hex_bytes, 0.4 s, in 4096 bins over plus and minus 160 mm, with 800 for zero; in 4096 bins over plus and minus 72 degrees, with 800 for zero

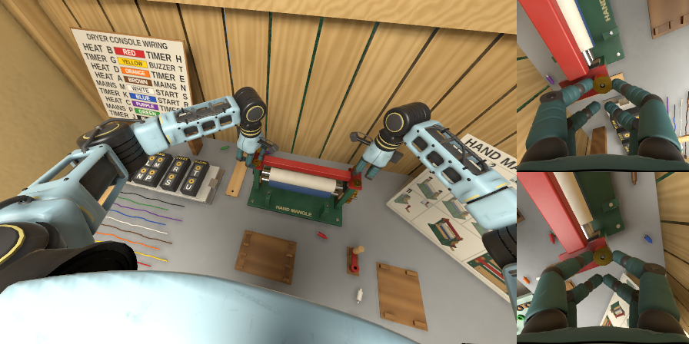R 343 531 351, 0 100 0, 59 0 81, 22, tips 18 -19 130, 19 19 131, -19 7 127, -19 -8 127. L -22 530 398, 0 100 0, -59 0 -81, 22, tips 19 19 131, 19 -20 131, -19 -11 129, -19 10 129. Base. Camera 1549, 0 84 55, 100 0 0

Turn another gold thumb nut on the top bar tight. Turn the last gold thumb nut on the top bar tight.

84B8A480180580035FC117FF7C88018008258018008448098007E48028408958017FE801357BC98008338038007BF7F88007C980280082D803800800800
